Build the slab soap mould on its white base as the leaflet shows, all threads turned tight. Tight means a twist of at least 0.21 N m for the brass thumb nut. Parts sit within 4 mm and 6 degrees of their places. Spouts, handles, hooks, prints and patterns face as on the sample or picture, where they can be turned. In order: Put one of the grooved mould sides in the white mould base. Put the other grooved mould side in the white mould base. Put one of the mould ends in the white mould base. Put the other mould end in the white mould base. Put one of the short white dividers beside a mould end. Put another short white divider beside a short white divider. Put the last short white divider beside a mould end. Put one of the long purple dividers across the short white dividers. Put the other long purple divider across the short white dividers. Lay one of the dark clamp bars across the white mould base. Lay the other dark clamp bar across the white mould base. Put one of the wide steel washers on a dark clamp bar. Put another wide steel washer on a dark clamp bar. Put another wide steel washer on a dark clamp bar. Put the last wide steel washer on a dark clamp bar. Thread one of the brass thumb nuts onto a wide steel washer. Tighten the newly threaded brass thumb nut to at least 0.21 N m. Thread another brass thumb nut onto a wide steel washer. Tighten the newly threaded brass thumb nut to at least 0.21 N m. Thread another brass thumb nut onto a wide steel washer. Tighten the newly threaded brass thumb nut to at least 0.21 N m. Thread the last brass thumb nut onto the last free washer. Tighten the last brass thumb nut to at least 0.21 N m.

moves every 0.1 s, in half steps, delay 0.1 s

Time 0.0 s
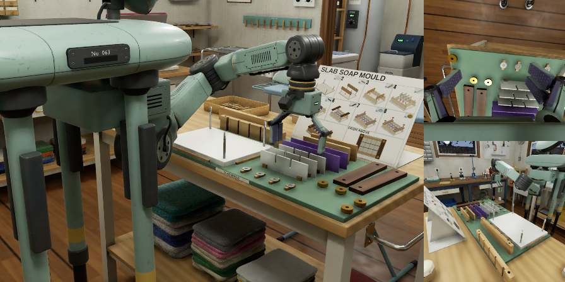C518 R554591524500600500427500568120e497557589

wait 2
R500496500
hold
R500494500
hold
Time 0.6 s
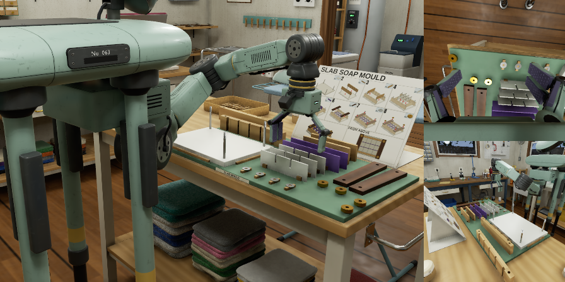C518 R554591524500600500427500568120e497557589

hold
hold
B501501500
B506506500
R500500500 B514515500
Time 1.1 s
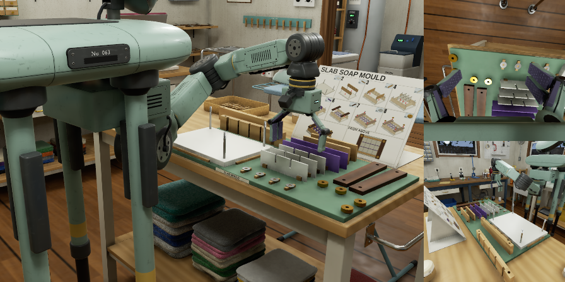C518 R554590524500600500427500568120e497556589

B524525500
B531532499
B535535499
B535535499
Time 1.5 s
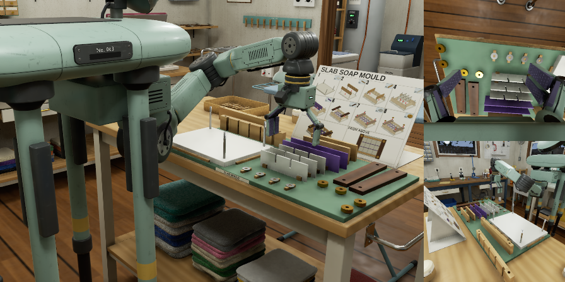C518 R553590538500600500427500568120e497556601

B531531500
B522523500
B513514500
hold
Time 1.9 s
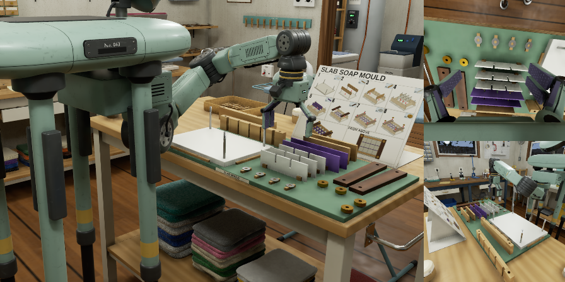C518 R552590555500600500427500568120e496556619

hold
hold
hold
hold
